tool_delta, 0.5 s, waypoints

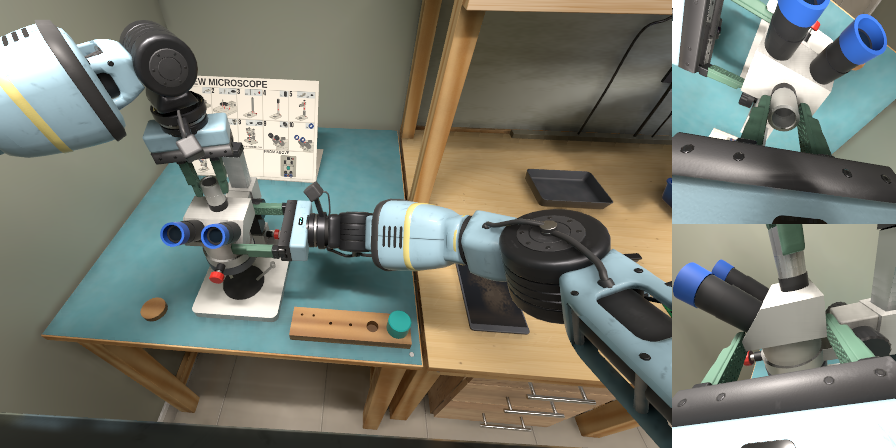R -169 432 392, -100 1 5, 5 -4 100, 86. L -214 348 412, 0 100 4, -98 1 -20, 32. Base. Head 3 47. Camera 648, 0 73 68, 100 0 0

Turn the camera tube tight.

R500501499501500500499 L499499500500500554495 B500500500
